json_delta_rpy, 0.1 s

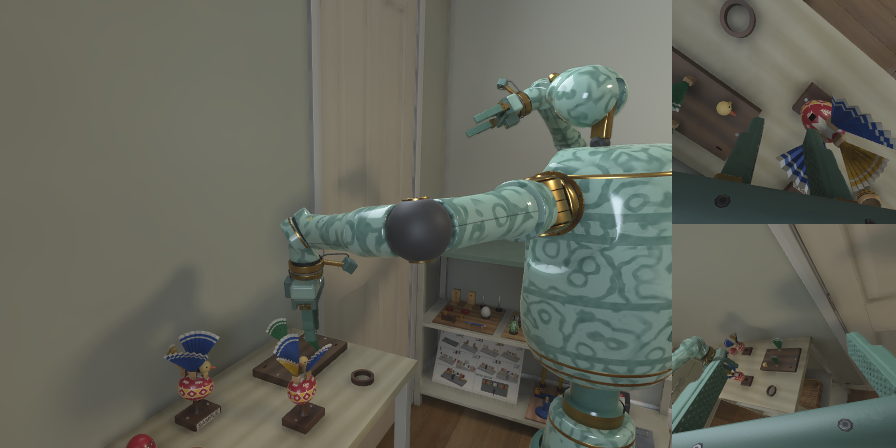R 420 -90 570, 52 75 -41, 67 -66 -34, 110. L 340 538 174, 3 -9 -100, -70 71 -9, 37. Base. Camera -371 1037 585, 76 -61 -22, -62 -78 -1

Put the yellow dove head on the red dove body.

{"left": {"position": {"x": 15.5, "y": -6.9, "z": -6.7}, "rotation": {"roll": -2.7, "pitch": 0.7, "yaw": 8.7}, "grip": 0.39}}
